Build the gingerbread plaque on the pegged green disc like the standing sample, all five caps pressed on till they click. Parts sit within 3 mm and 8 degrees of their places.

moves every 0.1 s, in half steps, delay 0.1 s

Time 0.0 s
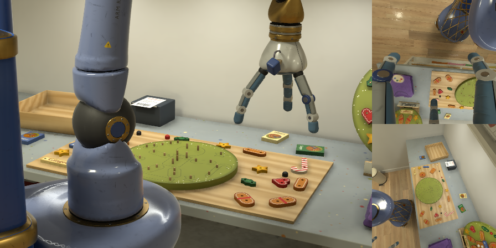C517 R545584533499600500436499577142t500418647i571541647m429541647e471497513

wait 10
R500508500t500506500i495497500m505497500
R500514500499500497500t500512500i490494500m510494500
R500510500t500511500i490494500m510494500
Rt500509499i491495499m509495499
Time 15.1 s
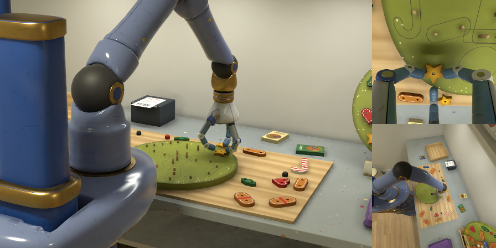C517 R528650668500600500442500581039t500472632i523513633m476513632e491530624

hold
hold
hold
R516492508500504500500t500496500i504502500m496503500
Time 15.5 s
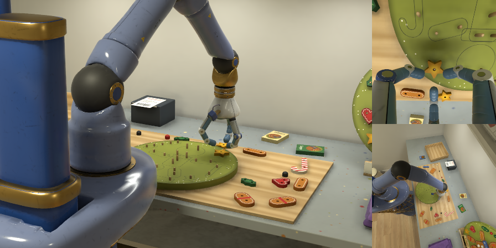C517 R528648669500600500442500581039t500472632i524514633m476513632e491529623

R537486520500508500500
R558488531500512500500m497502500
R572496540500516500500
R577502542500516500500
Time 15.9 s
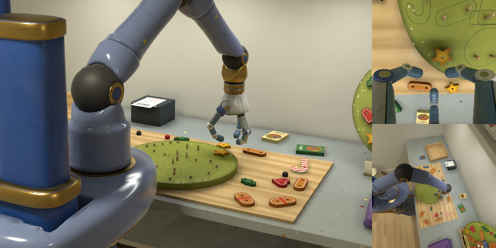C517 R539646674499600499449500586048t500468632i527516633m473516633e495536626

R572506540500514500500
R554514531501512498500
R539522521501508498500
R521524512501504498500
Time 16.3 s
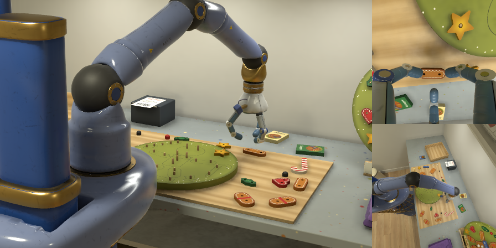C517 R551648681499600499456501590048t500468632i528516633m473516633e501546629

R507520504
hold
hold
hold
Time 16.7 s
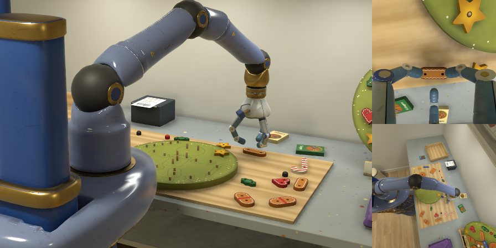C517 R553651682499600499457501590048t500468632i528516633m473516633e503551630

hold
R500500500
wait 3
R500510500
R500520500502500501500
R500530500
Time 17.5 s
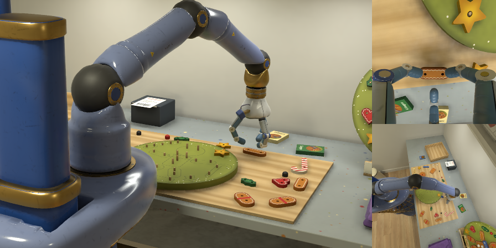C517 R552652682500600499457501590048t500468632i528516633m473516633e503552630

R501532498
R501526498
R500518500
R500510500
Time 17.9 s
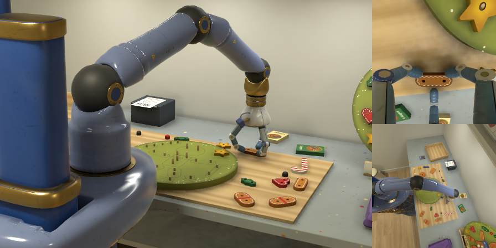C517 R553658682499600500457500590048t500468632i528516633m473516633e504555631

hold
hold
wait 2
Rt500505500i496498500m504497500
hold
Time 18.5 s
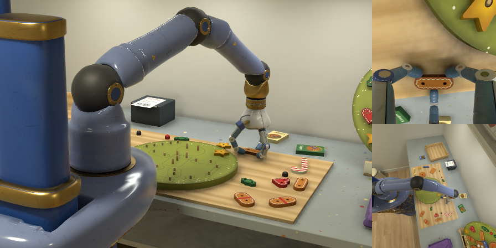C517 R553659682499600500457500590048t500468632i528516633m473516633e504556631

Ri496498500m504497500
Ri499500499m501499499
Ri499500499m502499499
Rt500502499
hold
Rm502498499
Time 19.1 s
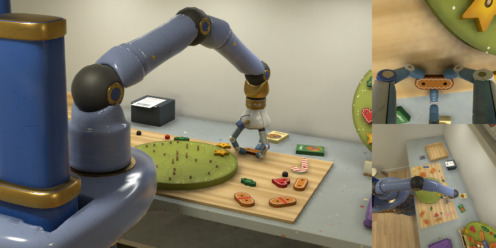C517 R553659682499600500457500590041t500472632i525514632m475515633e504556631

hold
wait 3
R500502500
hold
R498504499
